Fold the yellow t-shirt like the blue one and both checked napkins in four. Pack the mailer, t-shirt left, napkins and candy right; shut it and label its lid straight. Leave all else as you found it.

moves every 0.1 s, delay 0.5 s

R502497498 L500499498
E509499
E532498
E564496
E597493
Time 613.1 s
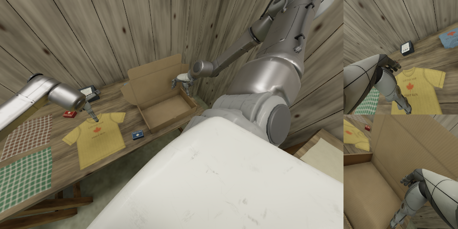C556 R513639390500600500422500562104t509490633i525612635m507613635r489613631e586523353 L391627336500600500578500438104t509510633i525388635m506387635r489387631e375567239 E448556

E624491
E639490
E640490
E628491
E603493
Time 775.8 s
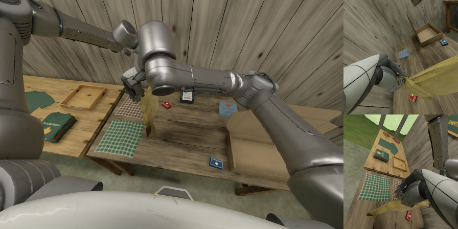C552 R467578329500600501419499559000t519553630i527562636m505558634r488554632e568564323 L477595393500600500401500489000t519446630i529440635m507443634r489446631e404514328 E509552

R514509496500503500500t503527484 L514509496t503474484
R514510496500503500500t503527484 L515510496t503474484
R515511496500502500500t503527484 L516511496t503474484
R516513496500502500500t503527484 L516513496t503474484
R517514496500503500500t503527484 L517514496501500500500t503474484
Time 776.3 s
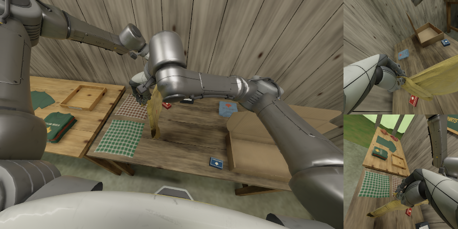C552 R473582328500600501422499562000t519553630i527562636m505558634r488554632e573567321 L482598392500600500401500489000t519446630i529440635m507443634r489446631e407515330 E509552

R517515496500503500500t503527484 L517514496t503474484
R517515496500503499500t503527484 L517515496t503474484
R517515496500503499500t503527484 L517516496t503474484
R517516496500503500500t503527484 L517516496t503474484
R518516496500503500500t503527484 L517516496t503474484
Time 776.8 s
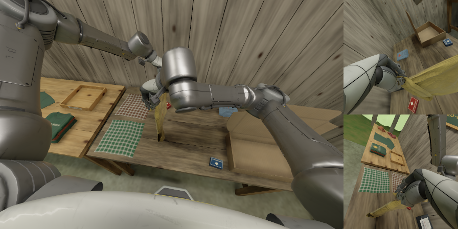C552 R480589327499600501425499566000t519553630i527562636m505558634r488554632e580573319 L490605391500600500401500489000t519446630i529440635m507443634r489446631e411518333 E509552

R518516495500503500500t503527484 L518516496t503474484
R518516495500503500500t503527484 L518516496t503474484
R517516496500503500500t503527484 L517516496t503474484
R517516496500503500500t503527484 L517516496t503474484
R517516496500503499500t503527484 L517516496t503474484
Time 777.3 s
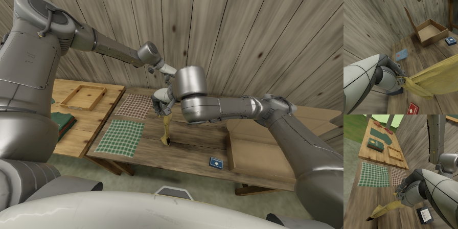C552 R489598326500600501429499570000t519553630i527562636m505558634r488554632e589580314 L499614390500600500401500489000t519446630i529440635m507443634r489446631e417524337 E509552

R517517496500503499500t503527484 L517516496t503474484
R517517496500503500500t503527484 L517516496t503474484
R517517496500503500500t503527484 L517516496t503474484
R517517496500504500500t503527484 L517517496t503474484
R516517496500504500500t503527484 L516517496t503474484
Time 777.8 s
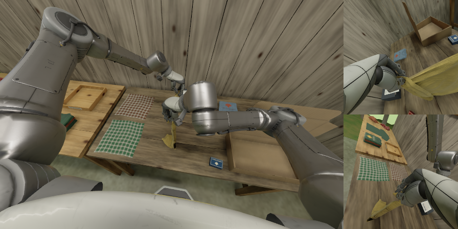C552 R499607324499600501433499574000t519553630i527562636m505558634r488554632e598588306 L508623388500600500401500489000t519446630i529440635m507443634r489446631e424530340 E509552

R516517496500503500500t503527484 L515516497t503474484
R515516496500503500500t503527484 L515516496t503474484
R515516496500503500500t503527484 L515516497t503474484
R514515496500503499500t503527484 L515515497t503474484
R514515497500503499500t503527484 L514515496t503474484
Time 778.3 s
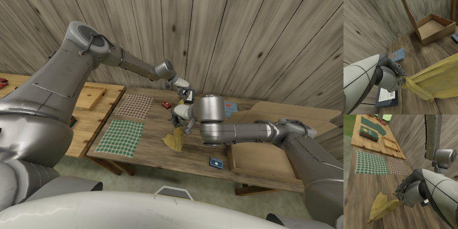C552 R508617323499600501438499578000t519553630i527562636m505558634r488554632e607594297 L518633387500600500401500489000t519446630i529440635m507443634r489446631e432538342 E509552

R513514497500503500500t503527484 L513514496t503474484
R513514497500503500500t503527484 L513513497t503474484
R512513497500503500500t503527484 L513512497t503474484
R512512497500503500500t503527484 L511512497t503474484
R512512497500503500500t503527484 L511511497t503474484
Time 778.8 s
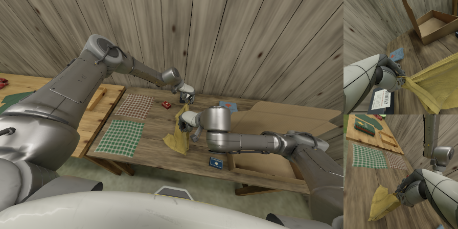C552 R516626321500600501442499581000t519553630i527562636m505558634r488554632e614600287 L526642386500600500401500489000t519446630i529440635m507443634r489446631e440546343 E509552

R510511497t503527484 L511511497t503474484
R510510497500502499500t503527484 L510511497t503474484
R510510497500503499500t503527484 L509510497t503474484
R509510497500503500500t503527484e507500488 L509509498t503474484
R508509497501502500500t503527484e507500489 L508509498t503474484
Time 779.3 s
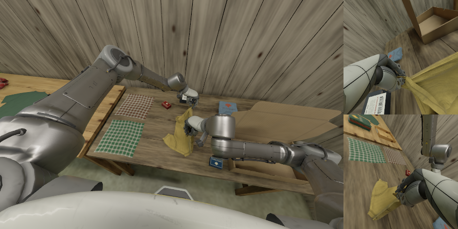C552 R523633321500600500447500585000t519553630i527562636m505558634r488554632e620603278 L533650384500600500401500489000t519446630i529440635m507443634r489446631e447553343 E509552

R508509497501502500500t503527484e506501489 L508508497t503474484
R507508497500502500500t503527484 L508507497t503474484
R507507498500502500500t503527484 L507507498t503474484
R507507498500502500500t503527484 L506507498t503474484
R506507498500502500500t503527484 L506506498t503474484
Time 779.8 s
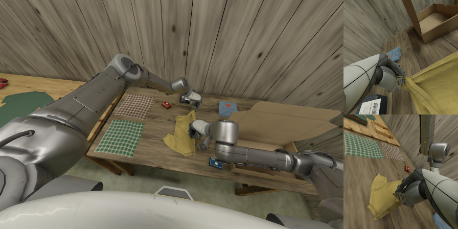C552 R529640320500600500450500587000t519553630i527562636m505558634r488554632e624605270 L539656384500600500401500489000t519446630i529440635m507443634r489446631e453559341 E509552

R505506498500502500500t503527484 L505505499t503474484
R504505498500502499500t503527484 L505505498t503474484
R504505498t503527484 L504505498t503474484
R503503498500501500500t503527484 L502503498t503474484
R501501498t503527484 Lt503474484
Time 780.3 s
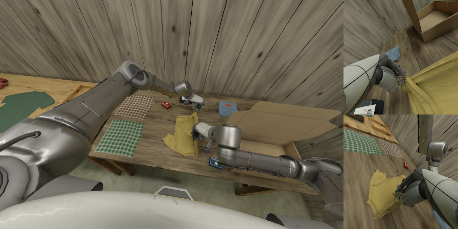C552 R533644319500600501453499588000t519553630i527562636m505558634r488554632e627605264 L543661383500600500401500489000t519446630i529440635m507443634r489446631e458564340 E509552

Rt503527484 Lt503474484
Rt503527484 L499499499t503474484
Rt503527484 Lt503474484
Rt503527484 Lt503474484
Rt503527484 Lt503474484
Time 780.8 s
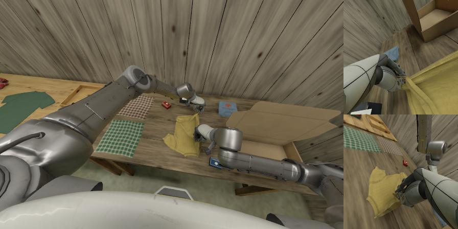C552 R536647318500600500456500590000t519553630i527562636m505558634r488554632e628606261 L546663383500600500401500489000t519446630i529440635m507443634r489446631e461568339 E509552

R497499500t503527484 L497499499t503474484
Rt503527484 Lt503474484
Rt503527484 Lt503474484
Rt503527484 Lt503474484
Rt503527484 Lt503474484
Rt503527484 Lt503474484
Rt503527484 Lt503474484
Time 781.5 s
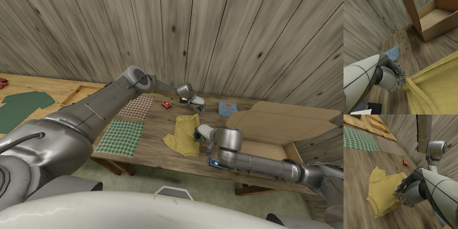C552 R536647319500600500456499590000t519553630i527562636m505558634r488554632e628606261 L546663383500600500401500489000t519446630i529440635m507443634r489446631e461568339 E509552

Rt503527484 Lt503474484
R500499499t503527484 L499499499500499500500t503474484
R502500499500501500500t503527484 L502500500t503474484
R504502499500502500500t503527484 L505500500500498500500t503474484
R507503500500503500500t503527484 L506501499500497500500t503474484
R508503500500503500500t503527484 L507502500500496500500t503474484
R508503499500503500500t503527484 L508503500500496500500t503474484
R509503499500504500500t503527484 L509502499501496500500t503474484
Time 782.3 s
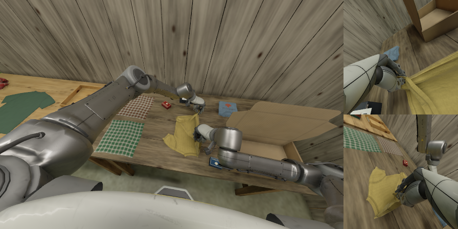C552 R536647319500600500456500590000t519553630i527562636m505558634r488554632e628606261 L546664383500600500401500488000t519446630i529440635m507443634r489446631e461568339 E509552

R510503500500504499500t503527484 L509502500501495499500t503474484
R510504500500504499500t503527484 L510503500500495499500t503474484
R510504500500504500500t503527484 L510504500500495500500t503474484
R510504500500503500500t503527484 L510503500501496500500t503474484
R510504500500503500500t503527484 L510502500501496500500t503474484
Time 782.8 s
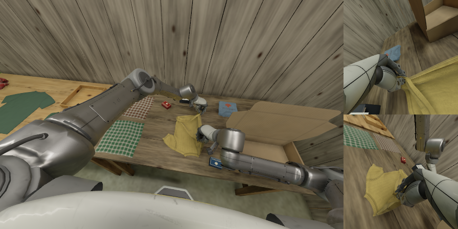C552 R540649319500600500460500592000t519553630i527562636m505558634r488554632e630606257 L550665383499600500402499482000t519446630i529440635m507443634r489446631e465570337 E509552

R509504500500504500500t503527484 L509502500500496500500t503474484
R508503499500504500500t503527484 L507501501500496500500t503474484
R507502499501503499500t503527484e504496497 L507501500501496500500t503474484
R506502499501502499500t503527484e503496498 L505501499501497500500t503474484
R504501499500502500500t503527484 L504500499500498499500t503474484
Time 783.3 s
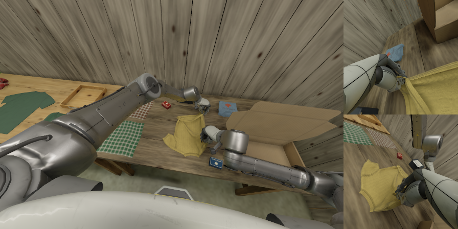C552 R546652320500600500467500594000t519553630i527562636m505558634r488554632e632605253 L556668384500600500403500474000t519446630i529440635m507443634r489446631e471573335 E509552

Rt503527484 L501499499t503474484
Rt503527484 L499499499t503474484
Rt503527484 Lt503474484
Rt503527484 Lt503474484
R499499499t503527484 Lt503474484
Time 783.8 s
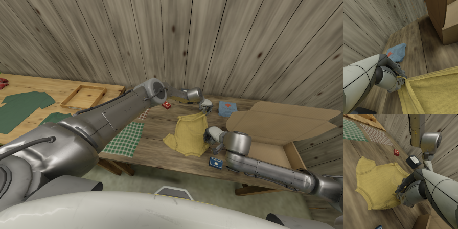C552 R551654320500600500472500596000t519553630i527562636m505558634r488554632e634604250 L561669384500600500405500468000t519446630i529440635m507443634r489446631e477575332 E509552

Rt503527484 Lt503474484
Rt503527484 Lt503474484
Rt503527484 L499500498t503474484
R499500500t503527484 L500503498t503474484
Rt503527484 L502505499t503474484
R498500500t503527484 L502506499t503474484
R498500500t503527484 L501506499t503474484
R498500500t503527484 L501505498t503474484
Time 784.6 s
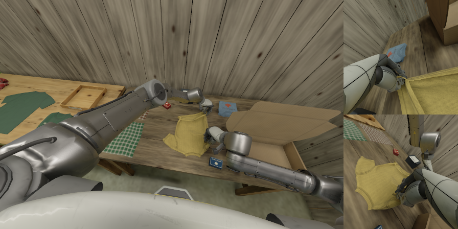C552 R551654320500600500473500596000t519553630i527562636m505558634r488554632e634604249 L561669385500600500405500467000t519446630i529440635m507443634r489446631e477576331 E509552

R497500501t503527484 L500502499t503474484e508519487
R496501501500501500500t503527484 Lt503474484e505514491
R494502501500502500500t503527484 L497498498t503474484
R491503501500503500500t503527484 L496497498t503474484
R489505501500503499500t503527484 L494495498t503474484
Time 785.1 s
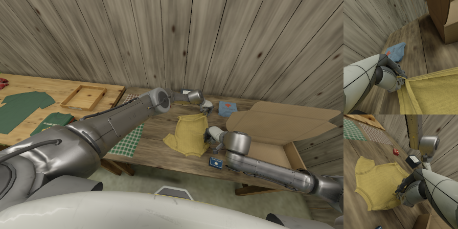C552 R551654321500600500473500596000t519553630i527562636m505558634r488554632e634604250 L563673385500600499405500468000t519446630i529440635m507443634r489446631e480583327 E509552

R486506502500503499500t503527484 L492494498t503474484
R484507503500504500500t503527484 L492493499t503474484
R482507503500504500500t503527484 L492494499t503474484
R482508502500504500500t503527484 L492496499t503474484
R482509502500503500500t503527484m500490495 L492497499t503474484
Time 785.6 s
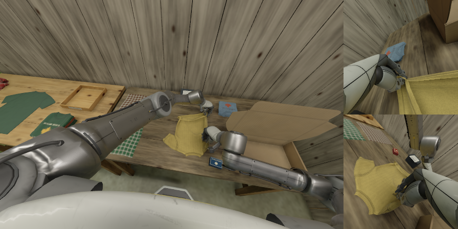C552 R548656322500600500476500597000t519553630i527562636m505558634r488554632e631607251 L563673385500600500405500467000t519446630i529440635m507443634r489446631e481586325 E509552

R483510502500503500500t503527484 L493498499t503474484
R485509502500503499500t503527484 L493499500t503474484
R487510502500503499500t503527484 L493501499t503474484
R487510502500503500500t503527484e487508505 L493501499t503474484
R487510502501503500500t503527484e487508504 L493502499t503474484
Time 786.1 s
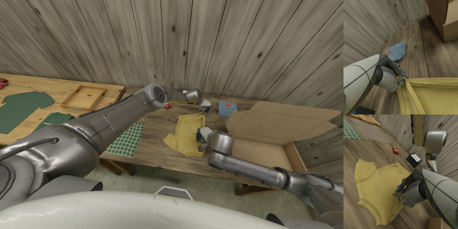C552 R540661324500600500482500598000t519553630i527562636m505558634r488554632e622616255 L560671385500600500405500467000t519446630i529440635m507443634r489446631e477580330 E509552

R488511502501503500500t503527484e487509503 L493502499t503474484
R489511501500503500500t503527484e488509502 L494503499t503474484
R490510501500503500500t503527484e488507502 L494503500t503474484
R491510501t503527484 L494503499t503474484
R491509500500502500500t503527484 L494502499t503474484
